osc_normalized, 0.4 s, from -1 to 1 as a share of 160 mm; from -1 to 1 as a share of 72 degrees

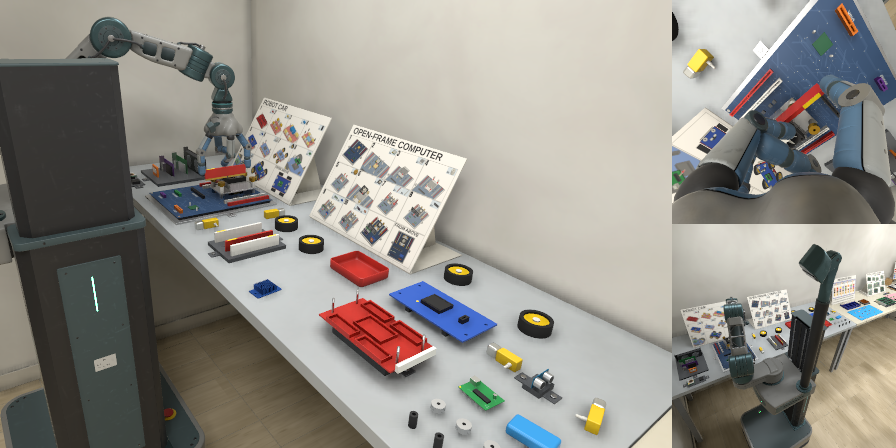R 104 -460 125, -1 -1 -100, 100 0 -1, 0, tips 0 8 145, 73 0 161, 0 -22 98, -73 0 161. Base. Camera -1248 165 558, 73 -57 -39, -60 -80 5

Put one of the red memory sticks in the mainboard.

[0.616, -0.189, -0.081, 0.000, 0.000, 0.000, 1.00, 0.000, 0.000, 0.000, 0.000, 0.000, 0.000, 0.000, 0.000, 0.000, 0.000, 0.000, 0.000, 0.000, 0.000, 0.000]
